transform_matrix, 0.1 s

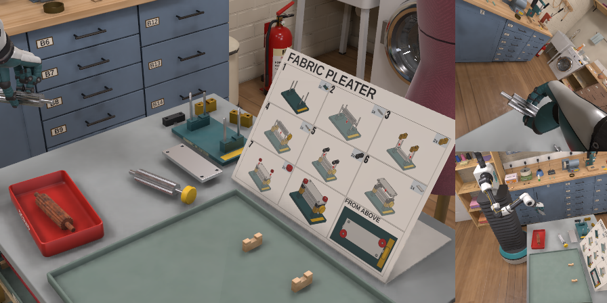R 474 -375 164, 0 0 -100, 82 57 0, 20, tips 15 30 124, 24 65 125, 7 65 125, -10 43 56, -22 42 51. Base. Camera 21 -1612 786, 54 66 -52, 77 -64 0
matrix: -0.573 0.819 0.001 0.474 0.819 0.573 0.001 -0.375 0.000 0.002 -1.000 0.164; gripper: 0.020; thumb: 0.015 0.030 0.124; index: 0.024 0.065 0.125; middle: 0.007 0.065 0.125; ring: -0.010 0.043 0.056; little: -0.022 0.042 0.051
base: 0.000 0.000 0.000

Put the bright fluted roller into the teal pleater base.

matrix: -0.573 0.819 -0.001 0.475 0.819 0.573 0.001 -0.374 0.001 0.000 -1.000 0.164; gripper: 0.005; thumb: 0.019 0.056 0.114; index: 0.022 0.052 0.121; middle: 0.006 0.052 0.120; ring: -0.010 0.043 0.055
base: 0.018 0.007 -0.018
